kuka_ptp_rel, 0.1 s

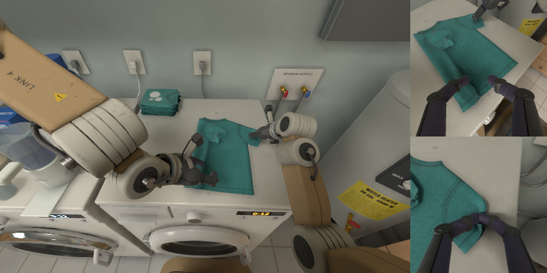R joints 29 -9 -6 94 12 -82 71, 574 -179 14, 62 15 -77, 24 -97 0, 0, tips 0 -5 143, 0 5 143. L joints 114 9 -109 135 -56 -38 -101, 355 13 93, 51 -46 -73, -67 -75 1, 30, tips 0 23 146, 0 -23 147. Torso joints 458. Base. Head 3 46. Camera 105 4 478, 69 4 -72, 5 -100 0

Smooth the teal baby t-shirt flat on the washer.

R: PTP_REL {A1 0.37, A2 -0.23, A3 -0.30, A4 0.54, A5 0.31, A6 -0.86, A7 0.31}
L: PTP_REL {A1 0.03, A2 -0.04, A3 -0.01, A4 0.05, A5 -0.04, A6 -0.03, A7 0.10}
L: GRIP(29.8)
